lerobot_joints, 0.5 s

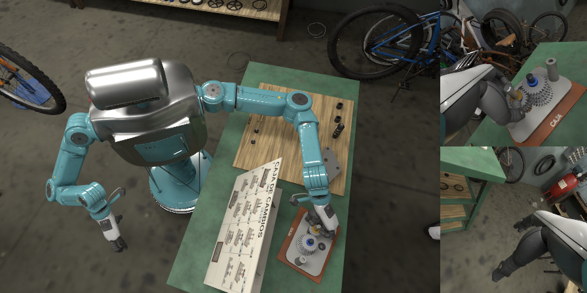R joints 31 42 -22 144 31 -107 47, 425 -226 17, -10 0 -100, 100 0 -10, 96, tips 15 -12 123, 21 106 124, 4 106 125. L joints 92 71 -74 90 65 -62 56, 625 456 93, 9 -19 -98, -88 -48 2, 11, tips 17 -28 107, 18 -65 108, 7 -44 65. Torso joints 170. Base. Camera 741 138 1026, -49 8 -87, 26 96 -6
{"right_j1.pos": 31.1, "right_j2.pos": 41.7, "right_j3.pos": -22.4, "right_j4.pos": 143.8, "right_j5.pos": 30.9, "right_j6.pos": -106.9, "right_j7.pos": 47.5, "right_grip.pos": 100, "right_thumb_x.pos": 15.0, "right_thumb_y.pos": -12.0, "right_thumb_z.pos": 123.1, "right_index_x.pos": 21.2, "right_index_y.pos": 105.6, "right_index_z.pos": 124.3, "right_middle_x.pos": 4.0, "right_middle_y.pos": 106.3, "right_middle_z.pos": 125.3, "left_j1.pos": 92.3, "left_j2.pos": 70.9, "left_j3.pos": -74.1, "left_j4.pos": 90.1, "left_j5.pos": 64.7, "left_j6.pos": -61.9, "left_j7.pos": 55.7, "left_grip.pos": 12, "left_thumb_x.pos": 17.4, "left_thumb_y.pos": -28.2, "left_thumb_z.pos": 106.6, "left_index_x.pos": 17.7, "left_index_y.pos": -64.6, "left_index_z.pos": 108.0, "left_middle_x.pos": 6.5, "left_middle_y.pos": -44.3, "left_middle_z.pos": 64.9, "t1.pos": 170.0, "forward.pos": 0.0, "left.pos": 0.0, "turn_left.pos": 0.0}

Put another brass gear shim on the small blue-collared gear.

{"right_j1.pos": 31.1, "right_j2.pos": 41.7, "right_j3.pos": -22.4, "right_j4.pos": 143.8, "right_j5.pos": 30.9, "right_j6.pos": -106.9, "right_j7.pos": 47.5, "right_grip.pos": 100, "right_thumb_x.pos": 15.0, "right_thumb_y.pos": -12.0, "right_thumb_z.pos": 123.1, "right_index_x.pos": 21.2, "right_index_y.pos": 105.6, "right_index_z.pos": 124.3, "right_middle_x.pos": 4.0, "right_middle_y.pos": 106.3, "right_middle_z.pos": 125.3, "left_j1.pos": 92.3, "left_j2.pos": 71.0, "left_j3.pos": -74.1, "left_j4.pos": 90.1, "left_j5.pos": 64.8, "left_j6.pos": -61.9, "left_j7.pos": 55.7, "left_grip.pos": 16, "left_thumb_x.pos": 17.3, "left_thumb_y.pos": -25.1, "left_thumb_z.pos": 106.8, "left_index_x.pos": 17.5, "left_index_y.pos": -67.8, "left_index_z.pos": 108.2, "left_middle_x.pos": 6.5, "left_middle_y.pos": -44.3, "left_middle_z.pos": 64.9, "t1.pos": 170.0, "forward.pos": 0.0, "left.pos": -0.1, "turn_left.pos": 0.0}
